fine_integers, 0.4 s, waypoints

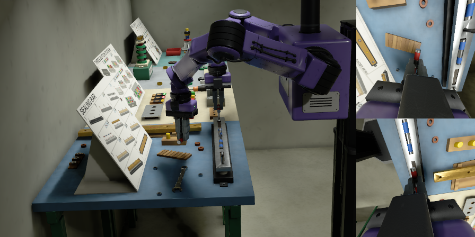R 351 -149 121, 1 0 -100, 100 2 1, 11. L 472 64 86, 1 0 -100, -94 34 -1, 11. Base. Camera 346 1603 655, 9 -95 -31, -100 -7 -6
35066,-14886,12064,22002,22371,70,1109,47189,6402,8611,-17975,25672,-69,1109,0,0,0

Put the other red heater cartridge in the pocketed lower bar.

35049,-14844,12089,21997,22364,66,810,34566,16390,12194,-22457,21931,69,809,0,0,5
